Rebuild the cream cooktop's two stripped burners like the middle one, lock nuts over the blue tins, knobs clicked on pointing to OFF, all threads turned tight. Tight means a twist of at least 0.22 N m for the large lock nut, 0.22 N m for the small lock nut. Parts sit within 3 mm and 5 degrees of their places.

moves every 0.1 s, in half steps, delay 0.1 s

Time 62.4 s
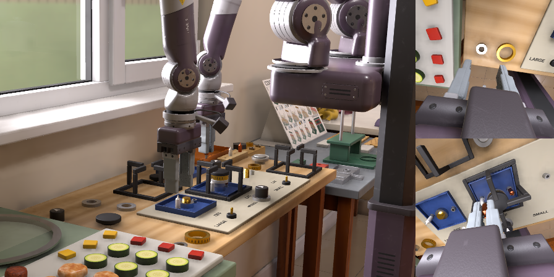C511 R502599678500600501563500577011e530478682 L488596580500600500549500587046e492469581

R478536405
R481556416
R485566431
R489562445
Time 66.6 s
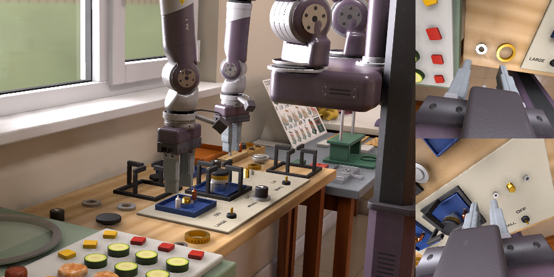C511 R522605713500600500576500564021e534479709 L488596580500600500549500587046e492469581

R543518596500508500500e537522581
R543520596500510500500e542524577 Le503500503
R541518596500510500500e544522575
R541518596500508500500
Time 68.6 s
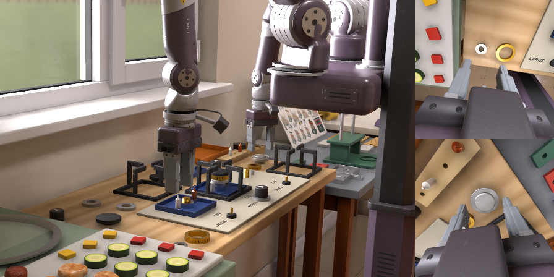C511 R549617773500600500587500550061e560495751 L488596580500600500549500587046e492469581

hold
hold
R502502499
R500516500
R500530500
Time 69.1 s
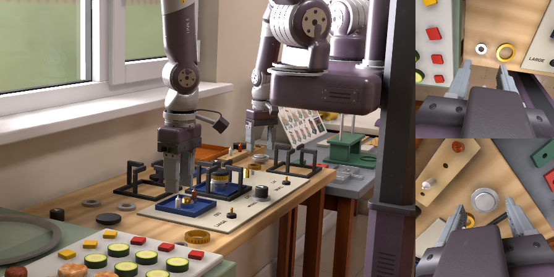C511 R549617773500600500587500550070e560495751 L488596580500600500549500587046e492469581

R502536499
R502532499
R502518499
hold
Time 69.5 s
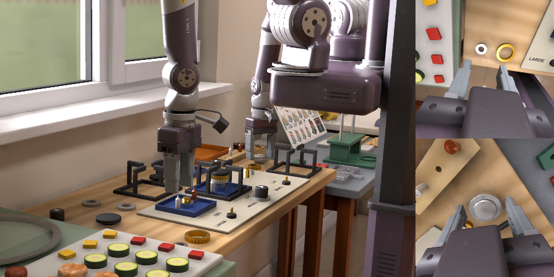C511 R549624773500600500587500550070e560502752 L488596580500600500549500587046e492469581

hold
hold
hold
R502500499500500500460
R502500499500500500460
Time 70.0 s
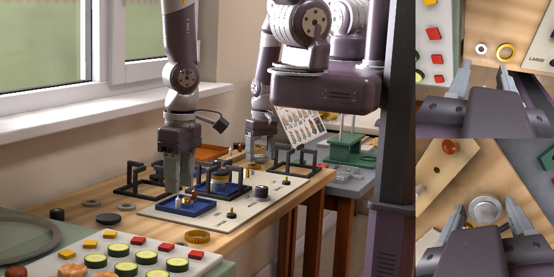C511 R549625773500600500587500550070e560502752 L488596580500600500549500587046e492469581

R502498499501500502460
R500498500501500502490
R497490490500500500490
R491474474500502500490
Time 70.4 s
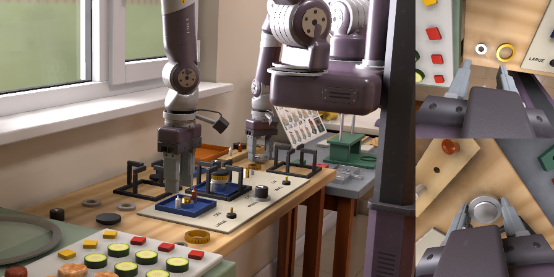C511 R549625773500600500587500550054e560503753 L488596580500600500549500587046e492469581

R480464450
R469464426
R465468410500502500500
R464470406
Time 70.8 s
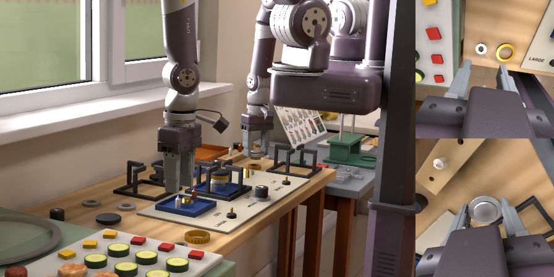C511 R543618761500600501587500549054e555495747 L488596580500600500549500587046e492469581

R462472407
R462472407498502499500
R462472407
R460472407500502500500
